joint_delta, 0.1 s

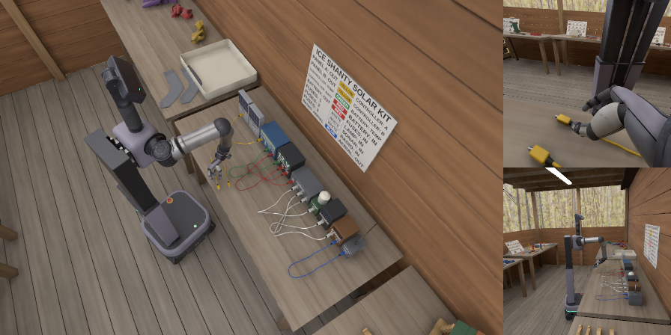R joints 103 21 13 100 142 67 73, 255 -248 844, -34 -61 -72, -87 49 0, 15, tips 12 20 104, 12 58 106, 5 37 62, -8 34 55. Torso joints 834. Base. Camera -215 -951 2340, 38 35 -86, 69 -72 1

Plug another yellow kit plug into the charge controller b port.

R467520481480482478482499t500500500i500500500m500500500r500500500
